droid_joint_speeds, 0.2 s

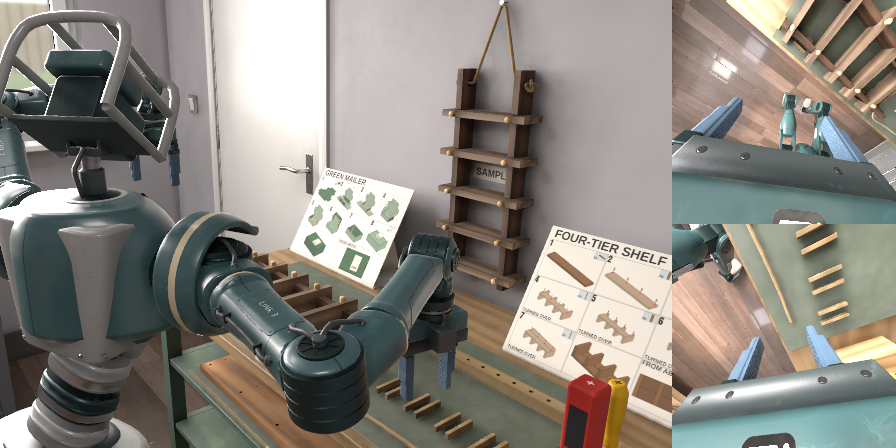R joints 94 125 -85 128 -87 98 -54, 185 -502 153, 0 0 -100, 83 -56 0, 60. L joints 149 46 -125 98 -52 97 -138, 408 254 356, 0 0 -100, 0 -100 0, 110. Torso joints 352. Base. Camera -585 -759 643, 84 45 -28, 47 -88 0

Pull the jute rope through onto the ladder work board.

[-0.12, -0.01, 0.19, 0.01, 0.12, 0.03, 0.03, 0.45, 0.01, -0.01, 0.01, -0.01, 0.01, 0.01, 0.00, 0.00, -0.005, 0.000, 0.000, 0.00]
